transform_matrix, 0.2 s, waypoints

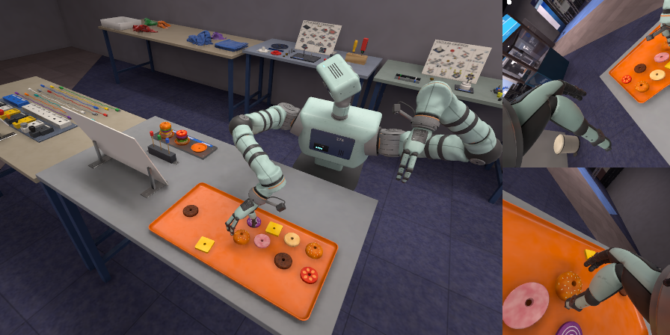R 680 -149 59, 1 -1 -100, 76 -65 1, 66, tips 13 0 105, 18 79 106, 3 78 105. L 483 244 331, 0 0 -100, -100 0 0, 81, tips 13 10 103, 18 -89 104, 3 -90 105. Base. Camera 1229 124 782, -72 -33 -61, -45 89 4
right matrix: 0.646 0.764 0.006 0.680 0.764 -0.646 -0.006 -0.149 -0.001 0.009 -1.000 0.059; gripper: 0.066; thumb: 0.013 0.000 0.105; index: 0.018 0.079 0.106; middle: 0.003 0.078 0.105
left matrix: 0.001 -1.000 -0.002 0.483 -1.000 -0.001 -0.002 0.244 0.002 0.002 -1.000 0.331; gripper: 0.081; thumb: 0.013 0.010 0.103; index: 0.018 -0.089 0.104; middle: 0.003 -0.090 0.105
base: 0.000 0.000 0.000

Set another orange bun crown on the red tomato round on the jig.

right matrix: 0.646 0.763 0.006 0.680 0.763 -0.646 -0.006 -0.151 -0.001 0.008 -1.000 0.058
left matrix: 0.001 -1.000 -0.001 0.483 -1.000 -0.001 -0.001 0.243 0.001 0.001 -1.000 0.331
